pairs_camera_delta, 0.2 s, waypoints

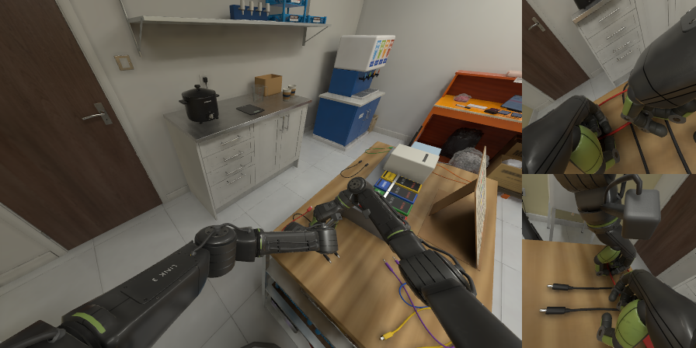R 238 227 684, -1 88 48, -100 -1 -2, 10, tips 17 29 107, 18 65 108, 6 43 74, -10 40 66, -21 39 60. L 141 261 689, 12 69 71, 67 47 -57, 0, tips 18 -33 105, 19 -53 107, 6 -43 74, -10 -40 66, -21 -39 60. Base. Head 4 39. Camera 631, 0 -78 -63

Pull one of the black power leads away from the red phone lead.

R: position x=+0 y=+0 z=+0 grip=-1 thumb thumb_x=+0 thumb_y=+0 thumb_z=+0 index index_x=+0 index_y=+0 index_z=+0 middle middle_x=+0 middle_y=+0 middle_z=+0 ring ring_x=+0 ring_y=+0 ring_z=+0 little little_x=+0 little_y=+0 little_z=+0 | L: position x=+0 y=+2 z=+2 rotation rx=+0.0 ry=+0.0 rz=+0.1 thumb thumb_x=+1 thumb_y=-8 thumb_z=-3 index index_x=+2 index_y=+7 index_z=-4 middle middle_x=+0 middle_y=+0 middle_z=-3 ring ring_x=+0 ring_y=+0 ring_z=-3 little little_x=+1 little_y=+0 little_z=-3 | base forward=+0 left=+0 turn_left=+0.0
